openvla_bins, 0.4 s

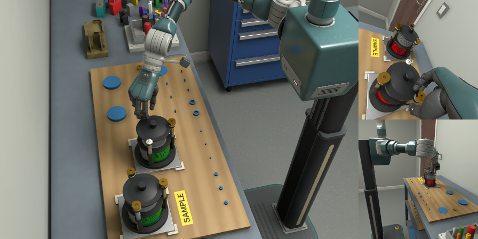R -100 -28 1268, -1 69 73, -46 64 -61, 30, tips 16 26 125, 23 68 126, 7 74 127, -10 40 66, -21 39 60. Base. Camera 1088, 0 -68 -73

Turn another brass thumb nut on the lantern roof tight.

100 129 128 128 128 128 75 128 127 128 128 128 128 128 128 128 128 128 128 128 128 128 128 128 128
